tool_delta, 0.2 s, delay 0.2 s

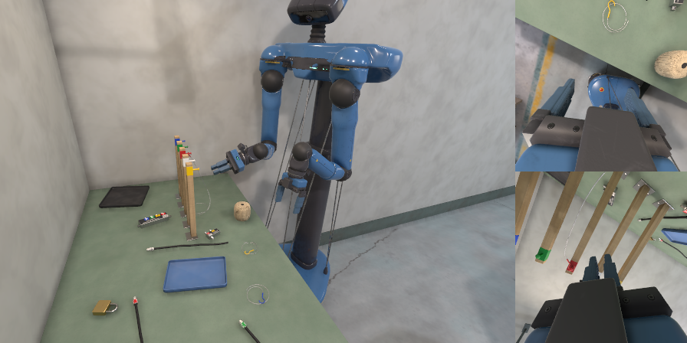R -162 475 1036, -87 28 -39, 48 62 -62, 14. L 148 551 898, -17 98 -13, -61 0 79, 94. Base. Camera 700, 2 42 91, 100 -5 0

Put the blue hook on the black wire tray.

R494523503492507500500 L500500500 B500500500
